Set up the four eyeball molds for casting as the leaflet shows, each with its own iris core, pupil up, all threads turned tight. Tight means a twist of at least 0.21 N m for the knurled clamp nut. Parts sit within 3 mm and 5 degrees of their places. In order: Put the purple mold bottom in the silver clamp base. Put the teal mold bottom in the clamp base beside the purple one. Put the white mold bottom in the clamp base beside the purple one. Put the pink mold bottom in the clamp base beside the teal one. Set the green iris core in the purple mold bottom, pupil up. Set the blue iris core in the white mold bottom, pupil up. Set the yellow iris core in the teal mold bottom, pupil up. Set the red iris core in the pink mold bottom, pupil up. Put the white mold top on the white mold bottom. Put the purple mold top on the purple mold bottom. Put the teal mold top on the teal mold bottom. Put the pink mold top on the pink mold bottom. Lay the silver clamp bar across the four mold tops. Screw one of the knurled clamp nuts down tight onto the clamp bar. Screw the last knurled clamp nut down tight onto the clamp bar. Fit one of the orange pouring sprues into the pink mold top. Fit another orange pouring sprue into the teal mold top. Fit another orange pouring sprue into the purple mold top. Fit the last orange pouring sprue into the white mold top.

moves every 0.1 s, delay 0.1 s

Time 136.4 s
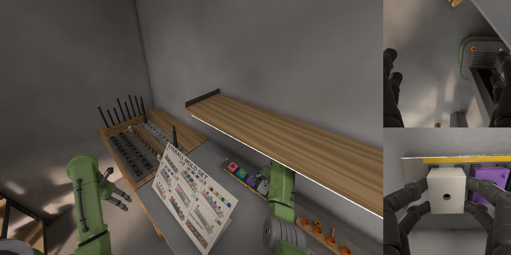C536 R605671349501600501430500571043t518471646i518529646m482529646r482470646e576628280 L416651316500600500600500494126t518574647i518426647m482426647r482574647e451616252

Rt500509498i500486497m500487497r500513497
Rt500503499i500495499m500496499r500505499
R500499499t500499500i500501500m500501500r500499500
Rt500499500i500501500m500501500r500499500
Rt500498500i500502500m500501500r500498500
Rt500498500i500502500m500502500r500498500
Rt500498500i500502500m500502500r500498500
hold
Ri500502500m500502500
Rt500499500
R500497499
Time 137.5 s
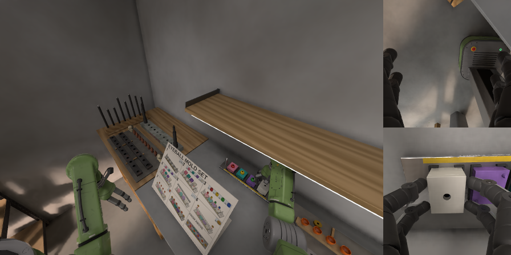C536 R605671349501600501430500571051t518467646i518533646m482533646r482467646e576628280 L416651316500600500600500494126t518574647i518426647m482426647r482574647e451616252

R500489498r500499500
R502481494500498500500
R510481480500492500500
R518488465500486500500t500497500i500503500m500504500r500496500
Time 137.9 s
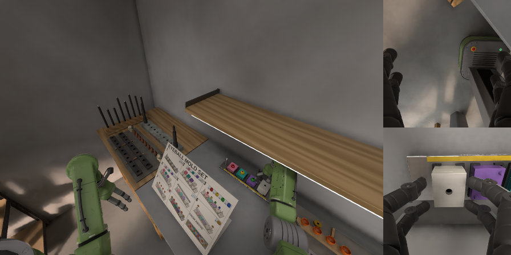C536 R606666347501600501428500569052t518466646i518534646m482534646r482466646e576627280 L416651316500600500600500494126t518574647i518426647m482426647r482574647e451616252

R524494454500483500500t500493500i500507500m500508500r500492500
R525498451499481500500i500507500
R525500449499480500500
R524500450499480500500
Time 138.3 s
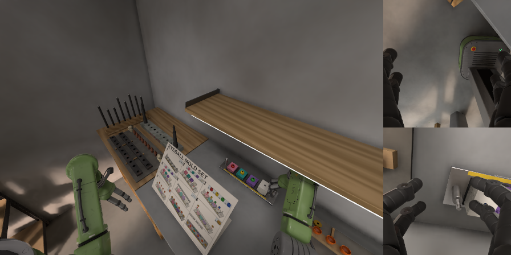C536 R616663330501600502413500549064t518460646i518540646m482541646r482459646e577627269 L416651316500600500600500494126t518574647i518426647m482426647r482574647e451616253

R523500449499480500500
R522501449499481499500
R521501448499481499500
R519501448498480500500r500500501
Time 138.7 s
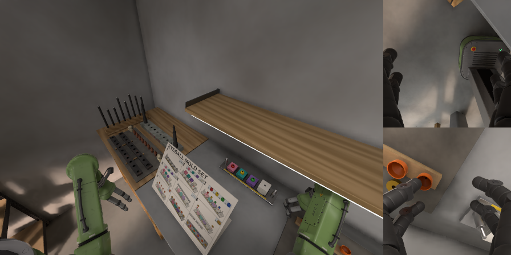C536 R625664309501600502403500523066t518459646i518541646m482542646r482458646e576627256 L416651316500600500600500494126t518574647i518426647m482426647r482574647e450616253

R519501447498480500500
R518502447499481500500
R517502447499481500500
R516502446499480500500
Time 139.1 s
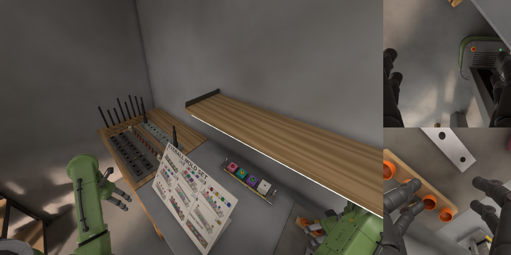C536 R634664285500600501400500492066t518459646i518541646m482542646r482458647e572625245 L416651316500600500600500494126t518574647i518426647m482426647r482574647e450616253

R516502446499480499500
R515502446499481499500
R513502446499481500500
R512502446499480500500
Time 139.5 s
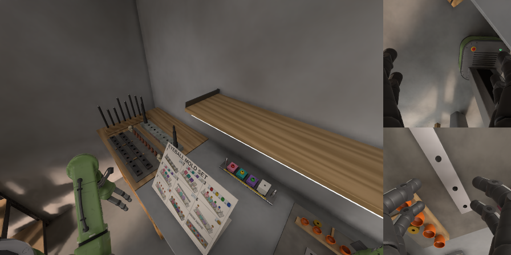C536 R641665263500600501407500464066t518459646i518541646m482542646r482458647e570623239 L416651316500600500600500494126t518574647i518426647m482426647r482574647e450616253

R512502445499480499500
R511502446499481500500
R509501448499482500500
R508501454499484500500
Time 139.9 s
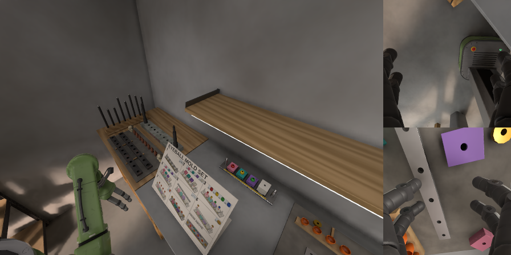C536 R645666241499600501420500440066t518459646i518541646m482542646r482458647e571620235 L416651316500600500600500494126t518574647i518426647m482426647r482574647e450616253

R506501464499487499500
R504501475499491499500
R501500487
hold
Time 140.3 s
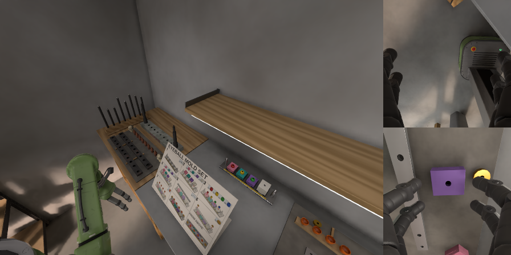C536 R647666230500600501429500430066t518459646i518541646m482542646r482458647e572619234 L416651316500600500600500494126t518574647i518426647m482426647r482574647e450616253

hold
hold
R500500499
R500501499
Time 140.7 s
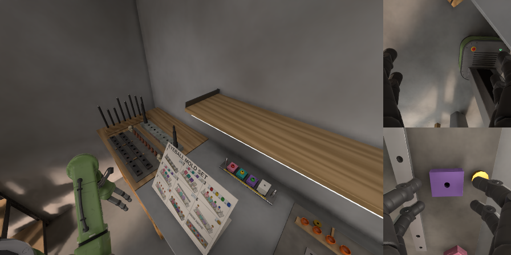C536 R647666230500600500429500430066t518459646i518541646m482542646r482458647e572619234 L416651316500600500600500494126t518574647i518426647m482426647r482574647e450616253

R500507499
R500514499
R500519500
R500520500
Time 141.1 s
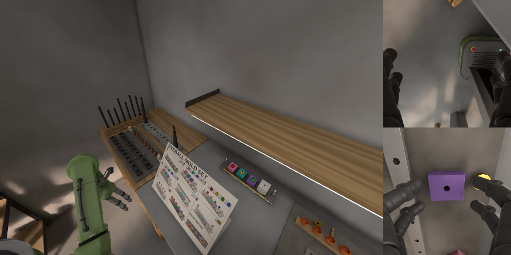C536 R648670230500600500429500430066t518459646i518541646m482542646r482458647e572621234 L416651316500600500600500494126t518574647i518426647m482426647r482574647e450616253

R500517500
R499513499
R499507499
R499503499
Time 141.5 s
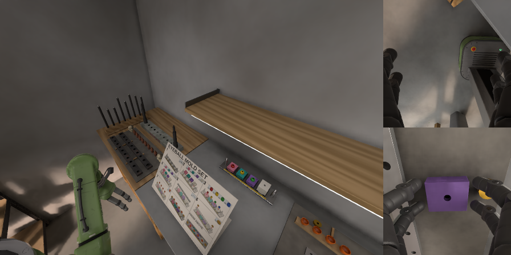C536 R647677230500600500429500430066t518459646i518541646m482542646r482458647e571624234 L416651316500600500600500494126t518574647i518426647m482426647r482574647e450616253

hold
Rt500503501i500497501m500497501r500503500
Rt500505501i500495501m500495501r500505500
Ri500495500m500495500
Rt500505500i500495500m500495500r500505500
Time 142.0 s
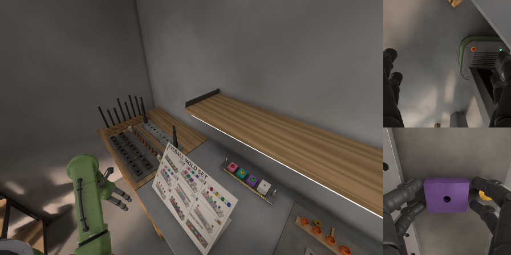C536 R648677230500600500429500430062t518462647i518539647m482540647r482460647e571625234 L416651316500600500600500494126t518574647i518426647m482426647r482574647e450616253

Rt500502500i500498500m500498500r500502500
Rt500507498i500490498m500491498r500510498
Rt500514497i500480496m500481496r500519496
Rt500518496i500474494m500475494r500524494
Rt500515496i500478494m500479495r500521495
Rt500513497i500481495m500482496r500518496
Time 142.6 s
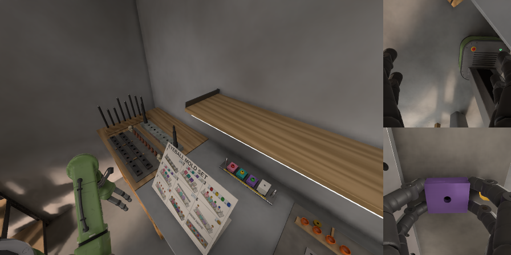C536 R647678230500600500429500430052t518466646i518534646m482534646r482466646e571625234 L416651316500600500600500494126t518574647i518426647m482426647r482574647e450616253

Rt500510498i500485497m500486497r500515497
Rt500509499i500487498m500487498r500513498
Rm500488498r500512498
R500500499t500508498i500488498m500489498r500511498
R500499499t500508498
R500493500i500489498m500490498
R499486500i500488498m500489498
R499480499t500509499i500487498m500488498r500513498
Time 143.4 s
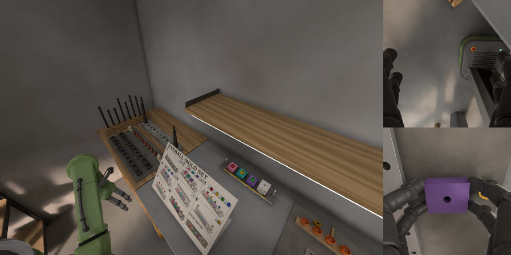C536 R648676230500600500429500430053t518465646i518535647m482535646r482465646e571624234 L416651316500600500600500494126t518574647i518426647m482426647r482574647e450616253

R499477499t500510498i500486497
R500480499m500487497
R500485500m500487498
R500492500t500509499m500488498
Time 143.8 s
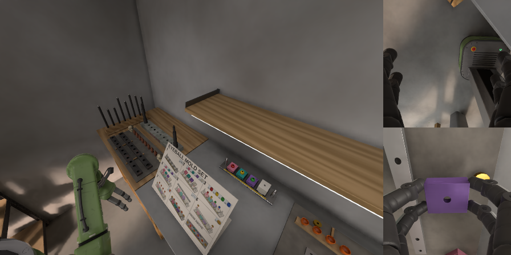C536 R648667230500600500429500430053t518465646i518534646m482534646r482465646e572620234 L417651316500600500600500494126t518574647i518426647m482426647r482574647e451616253

hold
hold
R499499509t500509498i500488498r500512498
R497499520m500489498
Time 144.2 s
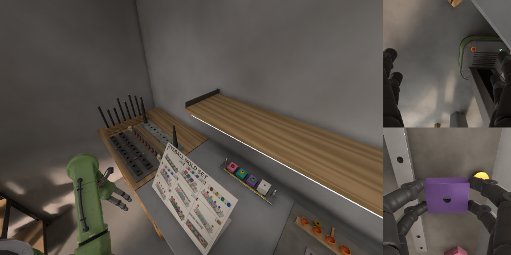C536 R648666230500600500429500430053t518465647i518534646m482534646r482465646e572619234 L416651316500600500600500494126t518574647i518426647m482426647r482574647e450616253

R494498533500499500500t500508498r500511498
R491498542
R488498549
R485498550t500509499i500487498m500488498r500512498
